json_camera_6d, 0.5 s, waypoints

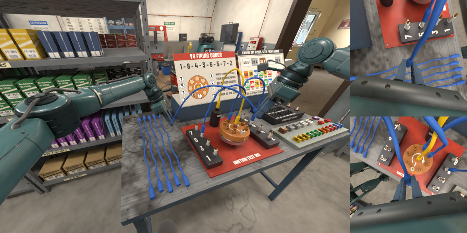R 310 -16 451, -25 72 65, 49 -49 73, 14. L -20 21 583, 44 77 47, -8 55 -83, 14. Base. Camera 1342, 0 -83 -55
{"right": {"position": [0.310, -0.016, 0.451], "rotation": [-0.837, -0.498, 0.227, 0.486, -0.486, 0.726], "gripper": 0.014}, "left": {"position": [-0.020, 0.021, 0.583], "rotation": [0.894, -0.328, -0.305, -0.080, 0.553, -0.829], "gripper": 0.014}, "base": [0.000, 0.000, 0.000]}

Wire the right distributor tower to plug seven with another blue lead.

{"right": {"position": [0.362, -0.018, 0.511], "rotation": [-0.590, -0.775, -0.226, 0.392, -0.520, 0.759], "gripper": 0.000}, "left": {"position": [0.062, -0.001, 0.574], "rotation": [0.726, -0.655, -0.209, 0.252, 0.536, -0.806], "gripper": 0.000}, "base": [0.000, 0.000, 0.000]}
